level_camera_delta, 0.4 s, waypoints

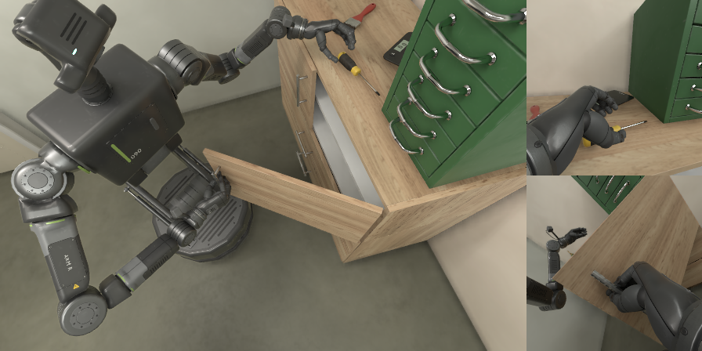R -252 781 415, 1 7 100, 100 -1 -1, 0, tips 14 48 121, 22 49 125, 3 46 124, -12 51 120, -28 53 109. L 179 579 718, 55 62 -56, -83 45 -33, 42, tips 15 -18 125, 21 -75 125, 4 -75 125, -13 -75 122, -28 -78 109. Camera 830, -11 88 46, 99 12 0

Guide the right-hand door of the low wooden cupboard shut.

R553501597500501501500t505520489i497484492m502495497r500500500l501498499 L500500501500500500499t500500500i500501501m500500500r500500500l500501499
